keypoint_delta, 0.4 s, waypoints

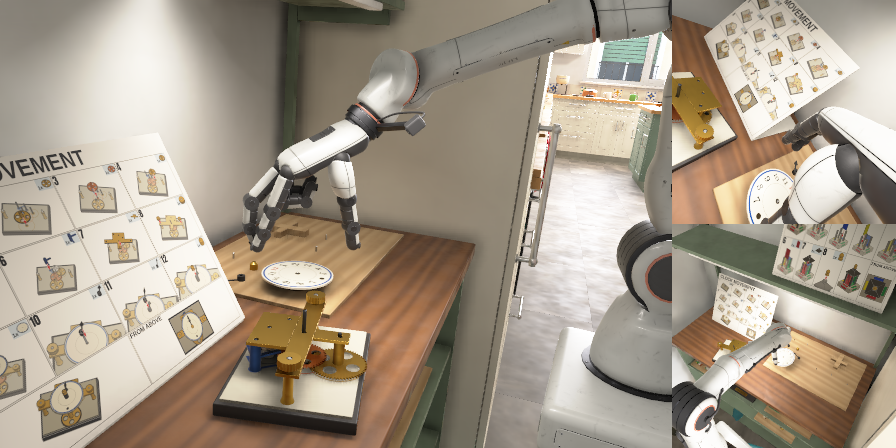R -29 282 850, -4 100 1, -96 -3 -26, 136, tips 22 -13 176, 33 145 178, 9 145 178, -14 57 93, -30 55 84. Camera 390, 2 29 96, 100 -7 0

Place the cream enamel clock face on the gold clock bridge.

R492518534478498550528502446i500500500m501500500r500500500l500500500
